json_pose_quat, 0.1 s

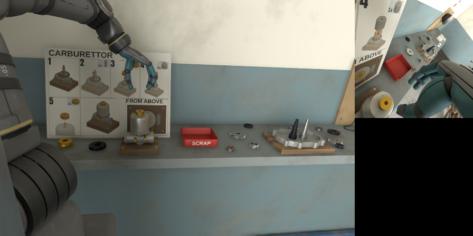R 446 -147 212, 0 0 -100, 15 -99 0, 38, tips 12 14 105, 20 65 105, 5 65 105. Base. Camera -227 -163 376, 92 -14 -36, -13 -99 6
{"arm": {"position": [0.446, -0.147, 0.212], "rotation": [0.001, 0.997, 0.078, -0.002], "gripper": 0.038, "thumb": [0.012, 0.014, 0.105], "index": [0.020, 0.065, 0.105], "middle": [0.005, 0.065, 0.105]}, "base": [0.000, 0.000, 0.000]}

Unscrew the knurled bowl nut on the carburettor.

{"arm": {"position": [0.446, -0.147, 0.209], "rotation": [0.000, 0.998, 0.061, -0.002], "thumb": [0.013, 0.015, 0.105]}}
